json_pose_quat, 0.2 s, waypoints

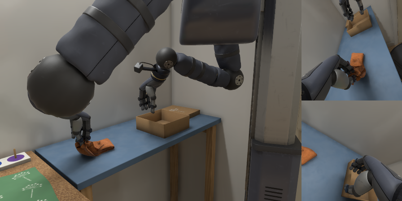R 305 -152 128, -1 0 -100, 80 -60 0, 46, tips 14 16 124, 21 77 126, 4 77 126, -12 78 121, -28 80 110. L 454 73 60, 0 -3 -100, -2 100 -3, 0, tips 16 -42 122, 21 -58 125, 4 -57 125, -12 -54 122, -28 -56 109. Base. Camera -8 660 357, 34 -91 -22, -94 -34 -3
{"right": {"position": [0.305, -0.152, 0.128], "rotation": [0.001, -0.894, -0.448, 0.003], "gripper": 0.046, "thumb": [0.014, 0.016, 0.124], "index": [0.021, 0.077, 0.126], "middle": [0.004, 0.077, 0.126], "ring": [-0.012, 0.078, 0.121], "little": [-0.028, 0.080, 0.110]}, "left": {"position": [0.454, 0.073, 0.060], "rotation": [0.000, 0.009, -1.000, 0.013], "gripper": 0.000, "thumb": [0.016, -0.042, 0.122], "index": [0.021, -0.058, 0.125], "middle": [0.004, -0.057, 0.125], "ring": [-0.012, -0.054, 0.122], "little": [-0.028, -0.056, 0.109]}, "base": [0.000, 0.000, 0.000]}

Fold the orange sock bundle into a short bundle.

{"right": {"position": [0.305, -0.152, 0.127], "thumb": [0.015, 0.016, 0.124], "middle": [0.004, 0.078, 0.126]}, "left": {"position": [0.456, 0.048, 0.071], "rotation": [-0.001, -0.026, -0.999, -0.035], "thumb": [0.017, -0.052, 0.118], "index": [0.021, -0.049, 0.122], "middle": [0.005, -0.054, 0.123], "ring": [-0.012, -0.053, 0.122], "little": [-0.028, -0.055, 0.109]}}
